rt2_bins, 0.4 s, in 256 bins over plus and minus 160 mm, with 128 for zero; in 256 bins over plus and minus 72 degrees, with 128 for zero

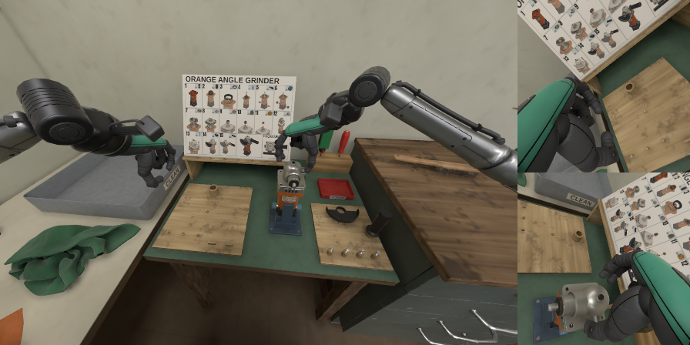R 520 -92 250, -1 1 -100, 64 77 0, 65, tips 15 7 124, 23 87 125, 6 86 125, -10 40 66, -21 39 60. L 470 225 243, 0 0 -100, -100 9 0, 15, tips 17 -26 106, 17 -69 107, 6 -44 74, -10 -40 66, -21 -39 59. Base. Head 0 31. Camera 153 0 519, 77 0 -64, 0 -100 0

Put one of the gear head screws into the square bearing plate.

0 128 128 138 128 128 128 84 128 128 128 128 128 128 128 128 128 128 128 128 128 128 128 128 128 128 128 128 128 213 128 128 128 128 128 128 128 128 128 128 128 128 128 128 128 128 128 128 128 128
